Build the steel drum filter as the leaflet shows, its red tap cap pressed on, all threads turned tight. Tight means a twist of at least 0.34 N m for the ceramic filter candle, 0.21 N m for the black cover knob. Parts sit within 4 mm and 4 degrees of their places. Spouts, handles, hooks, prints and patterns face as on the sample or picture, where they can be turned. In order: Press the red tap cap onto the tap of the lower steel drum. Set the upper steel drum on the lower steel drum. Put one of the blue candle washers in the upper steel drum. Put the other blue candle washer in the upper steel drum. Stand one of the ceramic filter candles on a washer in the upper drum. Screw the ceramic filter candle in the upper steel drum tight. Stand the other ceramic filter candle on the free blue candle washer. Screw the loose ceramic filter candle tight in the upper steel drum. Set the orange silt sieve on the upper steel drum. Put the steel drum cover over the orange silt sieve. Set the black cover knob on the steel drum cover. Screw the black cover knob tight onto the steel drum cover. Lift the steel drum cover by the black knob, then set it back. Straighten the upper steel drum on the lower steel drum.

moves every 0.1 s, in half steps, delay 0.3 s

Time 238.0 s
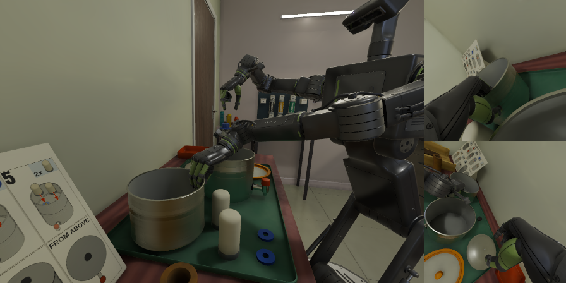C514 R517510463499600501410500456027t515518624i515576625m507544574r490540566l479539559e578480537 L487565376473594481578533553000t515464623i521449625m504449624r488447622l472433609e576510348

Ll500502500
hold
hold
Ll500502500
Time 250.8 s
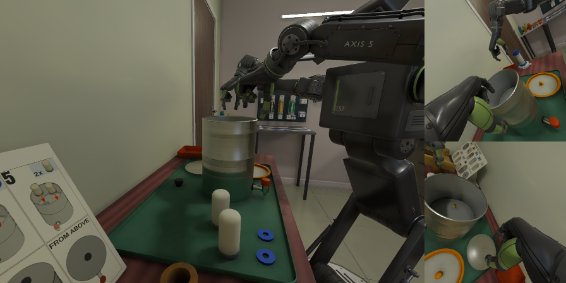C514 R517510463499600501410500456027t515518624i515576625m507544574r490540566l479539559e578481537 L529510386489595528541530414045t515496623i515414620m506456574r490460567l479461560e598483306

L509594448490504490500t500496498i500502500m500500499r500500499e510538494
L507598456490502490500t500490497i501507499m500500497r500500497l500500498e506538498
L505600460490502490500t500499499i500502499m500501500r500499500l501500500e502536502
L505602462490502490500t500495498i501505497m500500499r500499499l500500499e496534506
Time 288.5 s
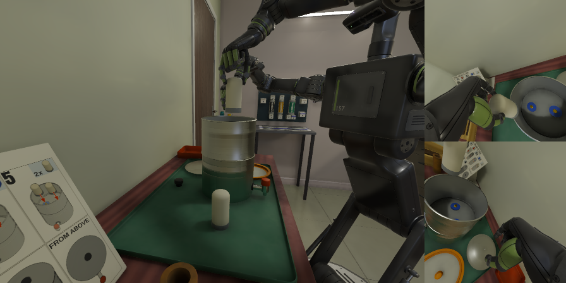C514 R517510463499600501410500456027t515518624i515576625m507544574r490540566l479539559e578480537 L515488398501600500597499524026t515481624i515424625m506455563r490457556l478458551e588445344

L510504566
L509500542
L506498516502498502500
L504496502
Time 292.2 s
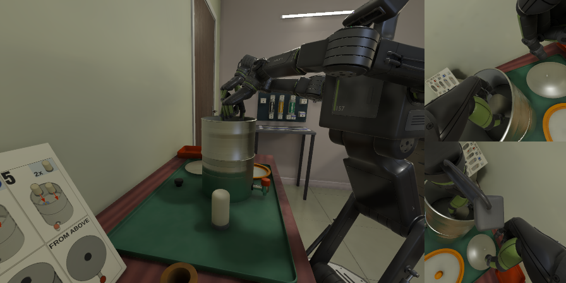C514 R518510463499600501410500456027t515518624i515576625m507544574r490540566l479539559e578480537 L517525425502600501600498507026t514481624i515424625m506455563r490457556l478458551e573476356

L502500500502586500500t501475494i503523495
L502500500502576500500t501478495i502520496
L502500502500552500500t500490499i501509499e496516514
Lt500501500i500499500
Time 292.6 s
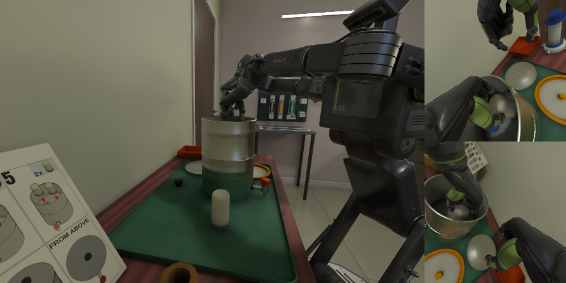C514 R517510462499600501410500456027t515518624i515576625m507544574r490540566l479539559e578480537 L517525425503600499580497440026t515481624i515424625m506455563r490457556l478458551e574481346

L502498500500504500500t500502500i500497500
L502498500500502500500t499503500i500495500
Lt500508499i500491500m500501504r500501502l500501502
L504496498t499508499i500494500m500501507r500502506l500501503
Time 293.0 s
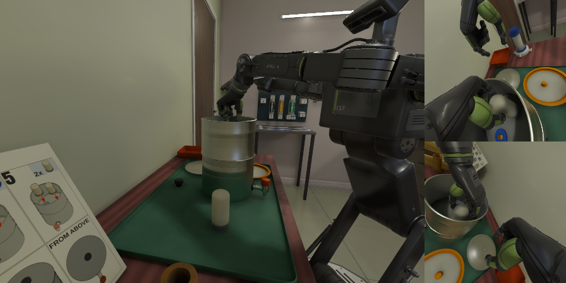C514 R517510463499600501410500456027t515518624i515576625m507544574r490540566l479539559e578480537 L517525425503600499552497415028t515483625i515424625m506455563r490457556l478458551e574485347

L504496498t500505500i500497500m500502507r500501504l501503504
Lt500501500m500500506r500502504l501501505
Rt500497500i501502500 Lt500499500m500500504r500501505
R502494490500504500500t500492500i501508500 L504488498t500498500m500499503l500500503
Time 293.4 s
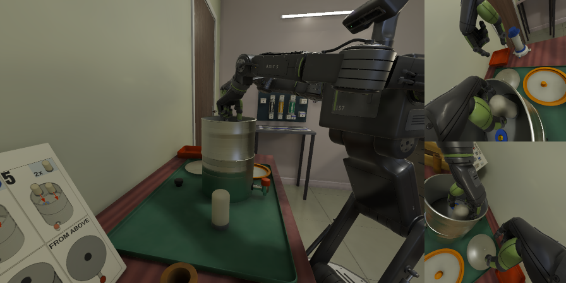C514 R517510463499600501410500456027t515518624i515576625m507544574r490540566l479539559e578480537 L517525426503600499551497414039t515490624i515416625m506456567r490458558l478459553e573485347

R501490476500508500500i500507500 L504474498m500500502
R501482454500516500500 L504452496r500500502l500500502
R502476430500524500500 L504430494502500500500t500498500i500503500
R500478412500530502500 L513434472506498504500t500488500i500512500
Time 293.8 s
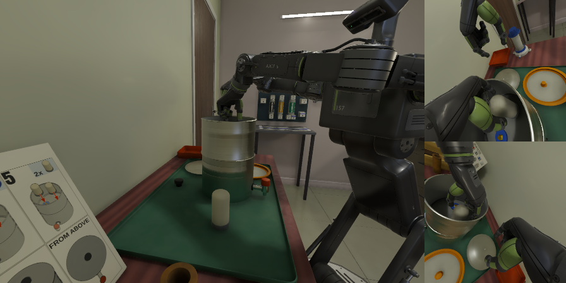C514 R517510462499600501410500457031t515515624i515579625m507544574r490540566l479539559e578480536 L517524426503600498552497414040t515491624i515416625m506456573r490460564l479461558e574485347

R500486402500534502500 L526456439512492510500i500512500
R499498400500534500500 L534478417516490514500t500489500i500512500e537510393
R502510406500532500500 L538494413518490514500t500492500i500505500e549520389
R502514430500524500500 L538498417518490514500t500498500i500505500
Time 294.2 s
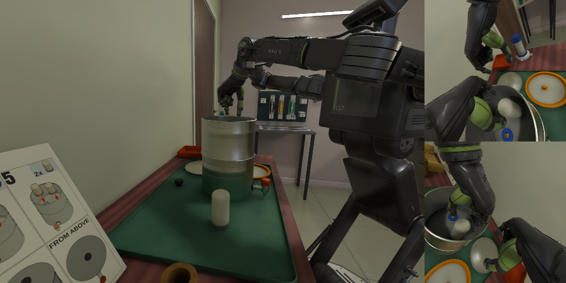C514 R517506449499600500404499472038t515510624i515583625m507544574r490540566l479539559e566474526 L518512424502600500552499415034t515487624i515420625m506457574r490460566l479461560e574480345

R501508458500516502500 L536498423518490514500t500498500
R502504482498510502500 L530500439514492512500t500497499i500505499
R502500494 L521500459508494506500t501500500i500501500
R502500500500500500500 L511500480504496502500t501496499i501505499l500500499
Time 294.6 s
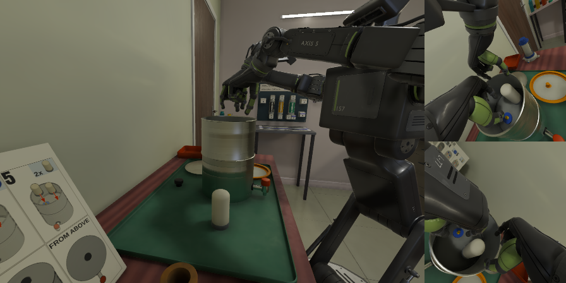C514 R516507429499600501400499494038t515510624i515583625m507544574r490540566l479539559e553468507 L524510406491599513558516420017t515475624i515431625m506457574r490460566l479461560e585483321

Lt501489498i502511497m500500497r500500497l500500498
Lt499500500i500501500m500500501r500499500l501500500
Lt499503501i499495501m500500501r500500501
Ll500500501
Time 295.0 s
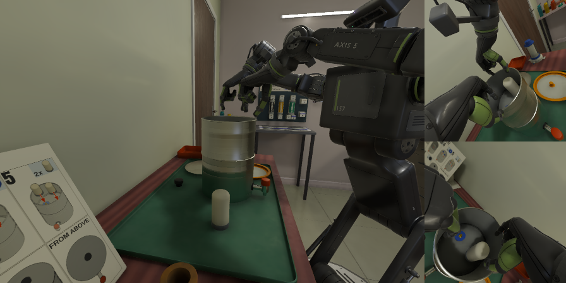C514 R516508426498600500400498499038t515510624i515583625m507544574r490540566l479539559e551468503 L529510396484597520561526425014t515474624i515434625m506457574r490460566l478461560e593488310

hold
R504502500 L502500498
R502516500 L500510496
R502532500 L500522496t500495500i500504500
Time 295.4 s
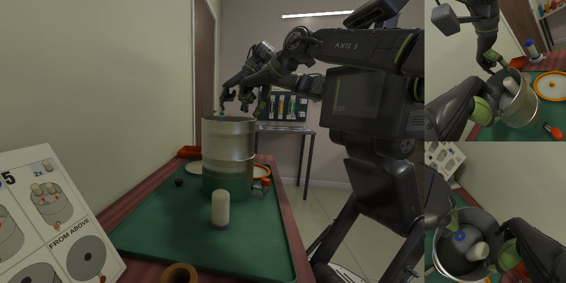C514 R516508426498600501400499499038t515510624i515583625m507544574r490540566l479539559e551468503 L529510396484597520561526425012t515473624i516434625m506457574r490460566l479461559e594488310

R502544500 L500530496
R502546500500498500500 L502530498t500498500i500502500
R502542500500492500500 L502528500t501490498i501508498m500500499r500499499l501500499
R504534500500482500500 L504522500t500496500i500504500m499500500r500499500l501500500
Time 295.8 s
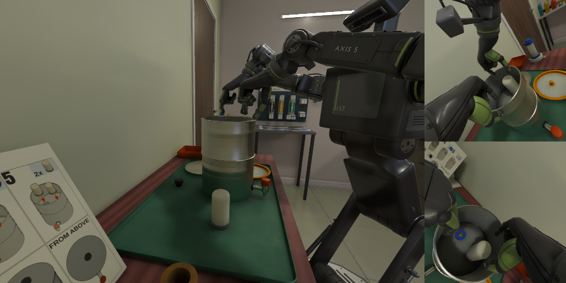C514 R516512426498600501400499498038t515510624i515583625m507544574r490540566l479539559e551469503 L528513396484597520561525425013t515473624i515434625m506457574r490460566l478461560e594489309

R502522500500464500500e513512530 L504510500m499500500
R502512500500454500500 Lt500499501i500501501m500500501
R502504500500462500500 L502498500t500497500i500503500
R504502500500476500500 Lt500496500i500504500
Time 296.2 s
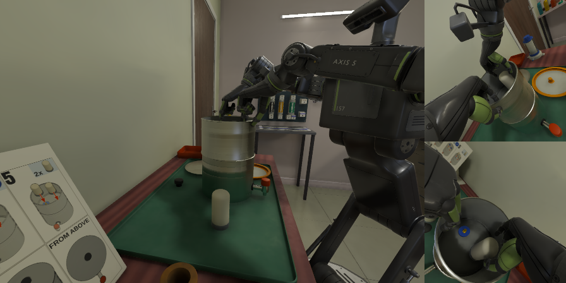C514 R516522426499600501400499492038t515510624i515583625m507544574r490540566l479539559e550474505 L528519396484597520561525425001t515465623i516441624m506457574r490460566l479461559e594493309

Lt500496500i500504500
Lt500496500i501504500
Lt500496500i500499500
Lt500498499i501504499
